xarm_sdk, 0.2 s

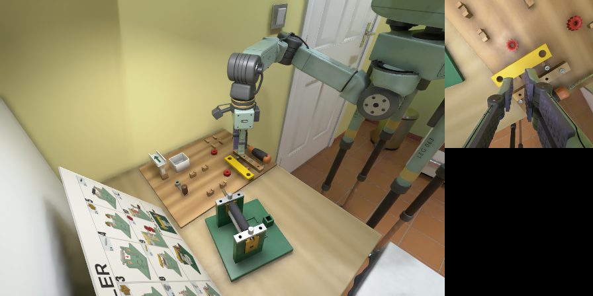R 688 -37 115, 0 0 -100, -23 -97 0, 15. Base. Camera 895 455 532, -22 -75 -62, -96 29 -1
arm.set_servo_cartesian([687.8, -36.7, 115.4, 179.9, 0.2, -13.1])
arm.set_gripper_position(110)
base.move(0.0, 0.0, 0.0)

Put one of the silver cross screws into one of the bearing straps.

arm.set_servo_cartesian([673.4, -85.1, 104.9, 179.9, 0.2, -16.6])
base.move(0.0, -0.1, 0.0)
